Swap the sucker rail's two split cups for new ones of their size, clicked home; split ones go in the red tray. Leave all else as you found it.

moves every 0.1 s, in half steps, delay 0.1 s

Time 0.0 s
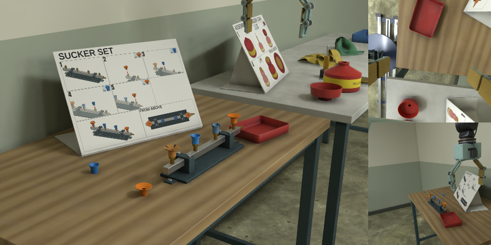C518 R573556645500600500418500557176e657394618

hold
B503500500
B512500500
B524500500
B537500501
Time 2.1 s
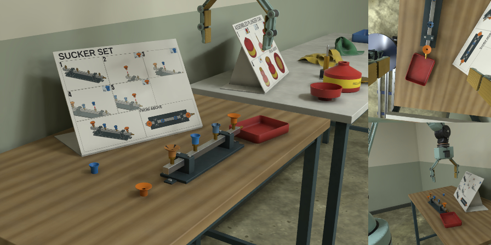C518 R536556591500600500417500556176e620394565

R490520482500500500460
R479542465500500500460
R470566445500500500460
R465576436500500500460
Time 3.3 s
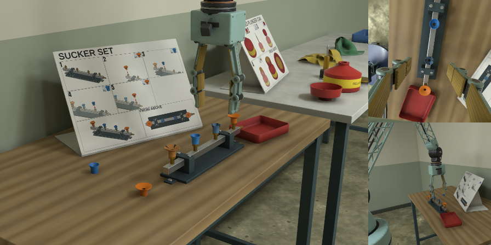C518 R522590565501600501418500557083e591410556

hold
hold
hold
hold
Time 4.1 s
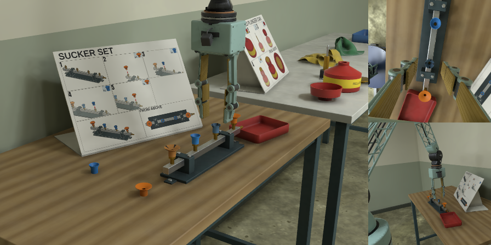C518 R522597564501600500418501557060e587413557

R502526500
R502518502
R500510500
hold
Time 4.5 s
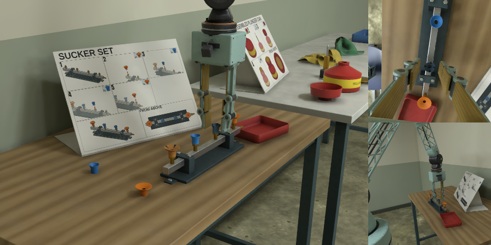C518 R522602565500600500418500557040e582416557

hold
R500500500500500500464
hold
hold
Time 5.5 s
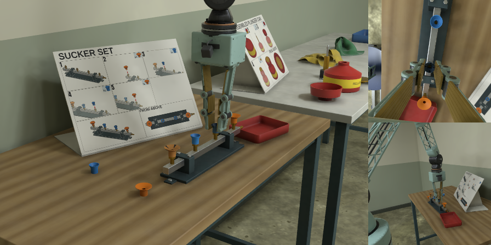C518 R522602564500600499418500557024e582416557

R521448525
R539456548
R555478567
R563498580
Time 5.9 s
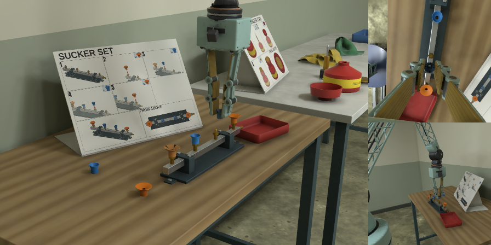C518 R526593569499600500418499557024e591410560

R567500581
R567500581
R565502580
R565512578
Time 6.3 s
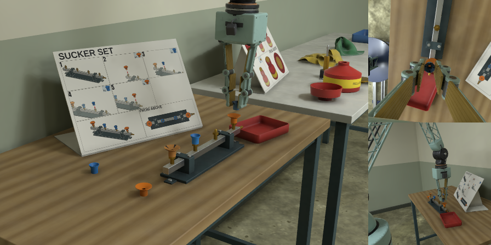C518 R539592586498600498418500557024e599406570

R560524572
R541548549
R521566525505500497500
R507566507
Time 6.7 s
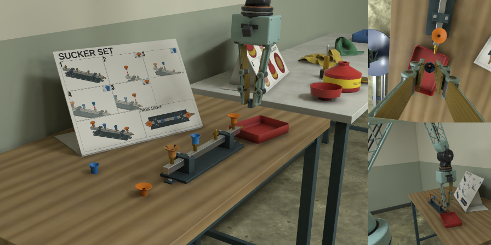C518 R551597600498600498418500557024e601407581

R502548502
R500524500
hold
hold
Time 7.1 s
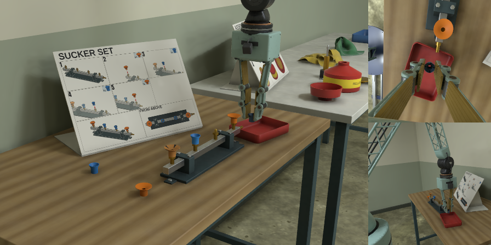C518 R552607601500600500418500557024e593413584

hold
R502522502
R504540503
R502548502
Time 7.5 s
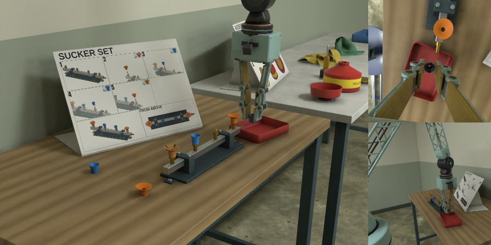C518 R552608601500600500418500557024e592414584

R502538500
R500526500
R500516500500500500512
R500506500
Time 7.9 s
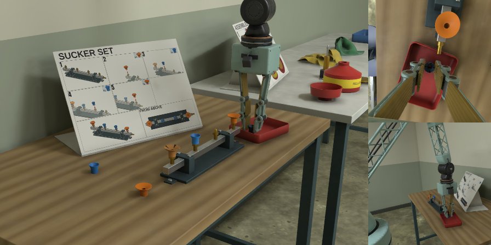C518 R552617602500600500418500557024e586420587

R500502500
hold
hold
hold
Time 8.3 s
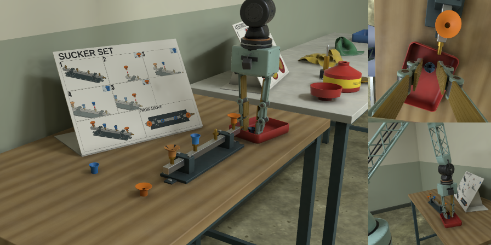C518 R552618602500600500418500557036e585421588

R500496500
R500472500
R500442500500500500524
R498414498
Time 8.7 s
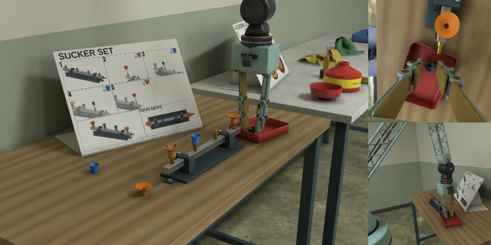C518 R552614602500600500418500557036e586419587

R489404494
R463418478
R435444460
R413476447
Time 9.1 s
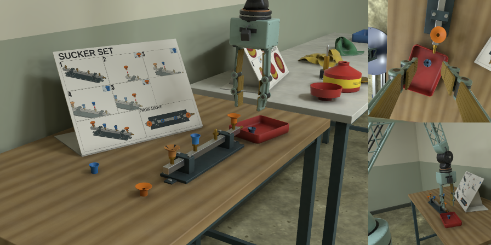C518 R548596599499600500418499557060e599408580

R406494442
R404502441
R404502441
R404504439
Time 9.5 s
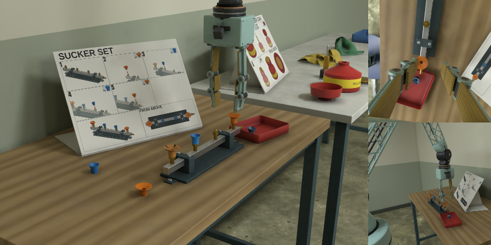C518 R529595587502600501418501557060e592411571

R404506439
R404512441
R404512441
R402516441
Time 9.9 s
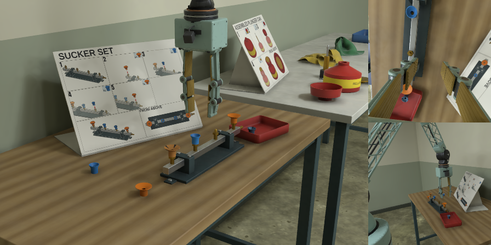C518 R509596575502600501418501557060e581417563

R404516439
R404514441
R404516441
R406516442
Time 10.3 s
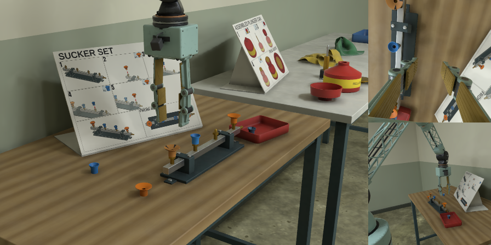C518 R490598562502600501418501557060e570427556

R404516441
R404516439
R404516441
R404516439
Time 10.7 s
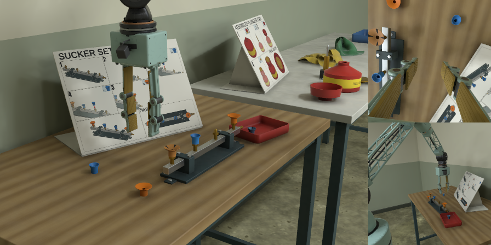C518 R471601550502600500418502557060e560438549

R406514442
R409518444
R419520450
R437524462
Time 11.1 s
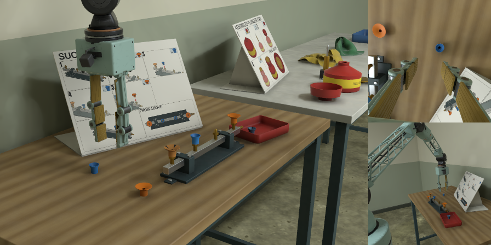C518 R452604538502600501418502557060e549451541

R459526476
R481520491
R494510497
hold
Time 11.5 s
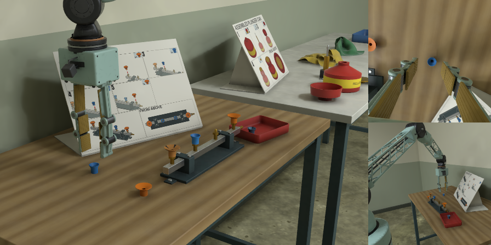C518 R445608534502600500418501557060e544460538

hold
hold
hold
hold
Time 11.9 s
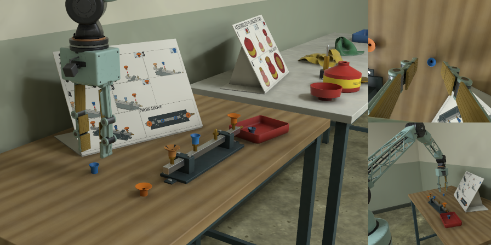C518 R445608534500600500418500557060e544460538

R502500502
hold
hold
hold
R494510501
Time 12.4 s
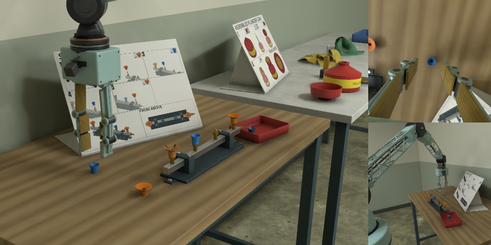C518 R445608534500600500418500557060e544459539

R490520502
R490532502
R496532501
R498534500
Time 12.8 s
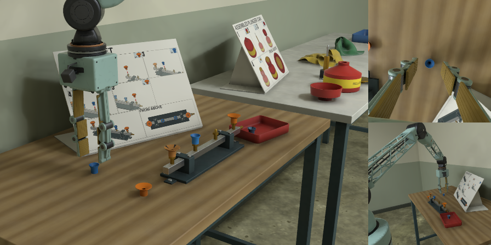C518 R444612534501600500418501557060e542463539

R500536500500500502476
R500528500
R500518500
hold
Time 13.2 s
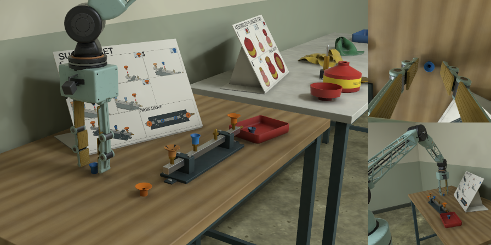C518 R443618534500600500418500557051e540466539

R500504500
hold
R500502500500500500464
hold
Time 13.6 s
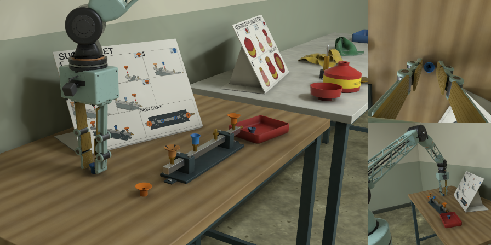C518 R443619534500600500418500557033e540467539

hold
R500500500
hold
hold
R508472503
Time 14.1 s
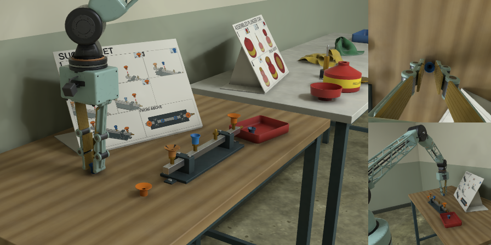C518 R443619534500600500418500557023e540467539

R521444507
R554430520
R582442530
R602454537
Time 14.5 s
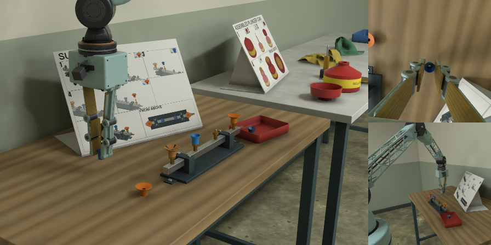C518 R451609537498600500418499557023e546457540

R606454538
R605458540
R605458540
R605456540
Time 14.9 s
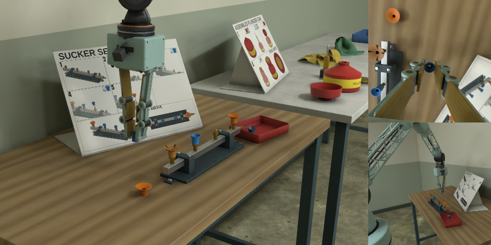C518 R472600545497600499418498557023e560438545

R603460540
R607470540
R609480540
R611492541
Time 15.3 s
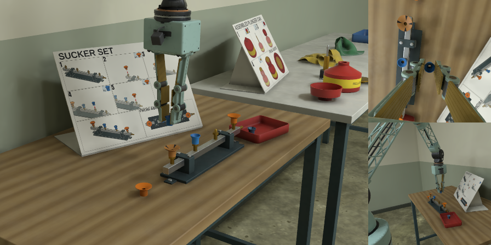C518 R494593554497600499418498557023e574423550

R609498542
R605508540
R594516536
R563530524
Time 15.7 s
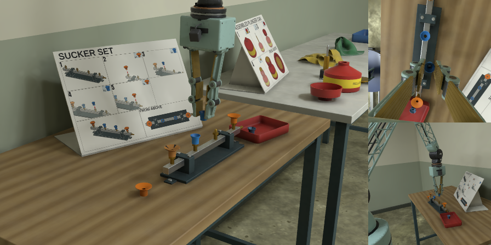C518 R516593562498600499418499557023e585413555

R531536511
R508528503
hold
R500500500
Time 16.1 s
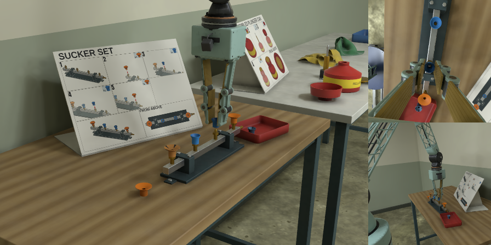C518 R522599564500600499418501557023e585414557

hold
R500502500
R500504500
R500508500
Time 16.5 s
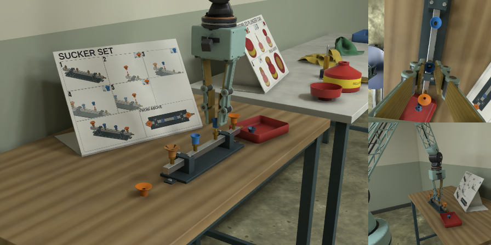C518 R522599564500600500418500557023e584414557

R500514500
R500516500
R500518500
R500516500
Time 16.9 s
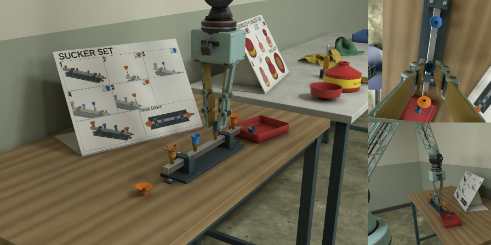C518 R522601564500600500418500557023e583416557

R500514500
R500514500
hold
hold
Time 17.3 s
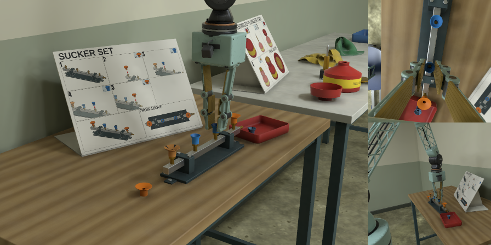C518 R522603564499600500418500557023e582416557

R500506500
R500500500
R500498500
hold
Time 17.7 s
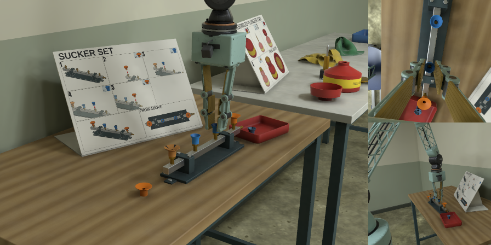C518 R522603564500600500418500557023e582416557

hold
R500498500500500500512
hold
hold
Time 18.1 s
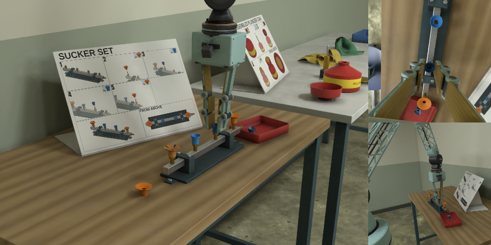C518 R522603564499600500418500557025e582416557

hold
hold
hold
R498486498
R493462491
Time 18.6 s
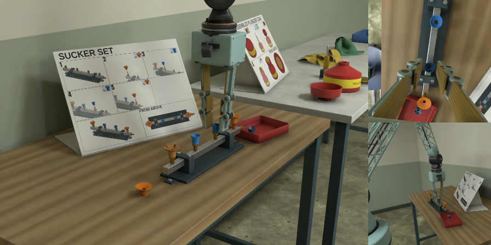C518 R522602564500600500418500557036e582416557

R478448468500500500524
R458458439
R442474417
R437484408
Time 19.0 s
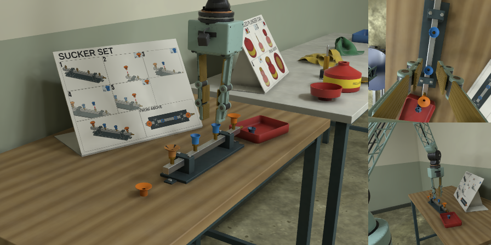C518 R517594558499600500418500557039e586413553

R435486407
R435488407
R439488410
R442490413
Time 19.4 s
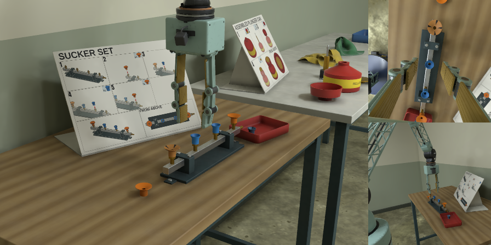C518 R505591540501600501418500557060e581416541

R450498428
R463510448
R478516470
hold
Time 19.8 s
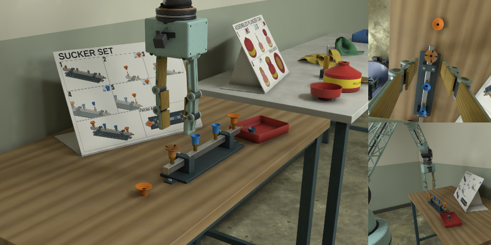C518 R495590524501600501418500557060e576421533

hold
hold
hold
R496524497
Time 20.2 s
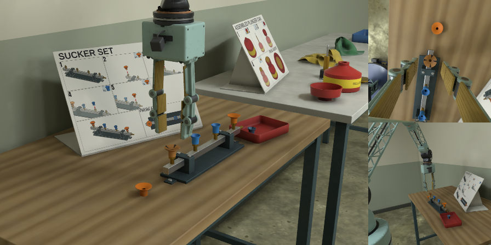C518 R494591523500600500418500557060e575422532

R494546497
R494554497
R500542500500500500488
R500526500
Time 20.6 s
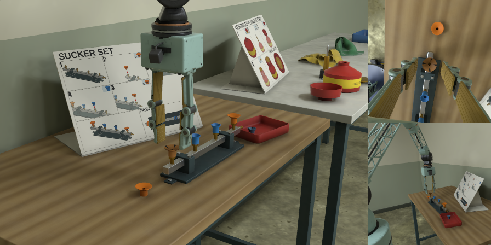C518 R493599523501600500418501557060e571426532

R500520500
hold
hold
R498500500
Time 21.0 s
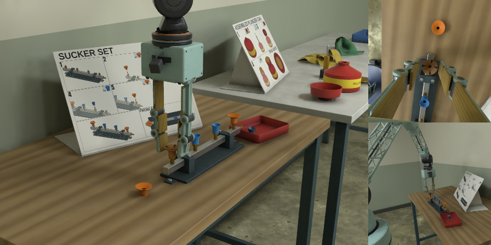C518 R493603523500600500418500557048e569428531

R498500500500500500460
R500500500500500500460
R500500500500500500461
hold
